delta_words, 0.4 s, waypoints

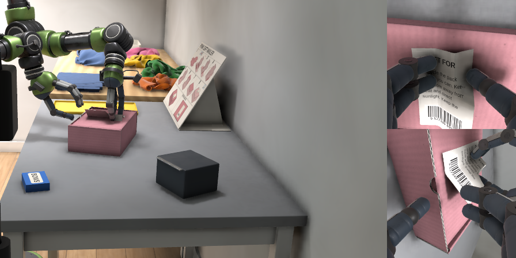R -338 396 1518, 84 54 -8, 53 -84 -5, 34, tips 0 -32 148, 12 18 147, -12 19 147. L -214 407 1517, 5 100 1, -10 1 -100, 31, tips 0 25 145, 12 -24 147, -12 -24 147. Base. Camera 1284, 2 28 96, 100 -7 0

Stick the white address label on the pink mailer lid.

R right 1 tipaway 0 close 13t500513498i500500500m500500499 L left 1 down 11 away 2 tipaway 1 open 6t500505502i500500500m500497501 B500500500
